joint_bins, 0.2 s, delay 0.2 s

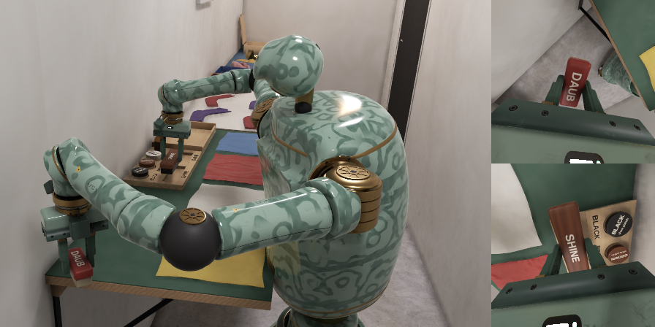R joints 70 106 -64 114 125 -96 -33, 346 -531 96, 1 1 -100, 94 -33 1, 43. L joints 101 22 -80 78 128 -122 26, 588 113 129, 0 -1 -100, -95 -31 0, 35. Torso joints 223. Base. Camera 494 976 674, -24 -90 -36, -97 23 6

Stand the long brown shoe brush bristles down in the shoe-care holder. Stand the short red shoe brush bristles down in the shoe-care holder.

127 128 120 121 123 138 116 90 126 134 133 128 131 120 103 70 128 128 128 128
